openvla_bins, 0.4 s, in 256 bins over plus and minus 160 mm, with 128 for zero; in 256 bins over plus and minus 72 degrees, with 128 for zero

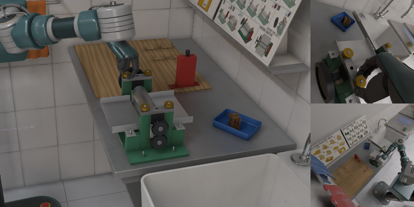R -101 -108 1567, -6 85 52, 83 33 -45, 20, tips 15 27 124, 23 62 125, 6 63 125, -10 43 56, -22 42 51. Base. Camera 1739, 6 -86 -51

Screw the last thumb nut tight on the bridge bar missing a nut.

128 128 127 126 153 143 15 128 128 128 128 128 128 128 128 128 128 128 128 128 128 128 128 128 128
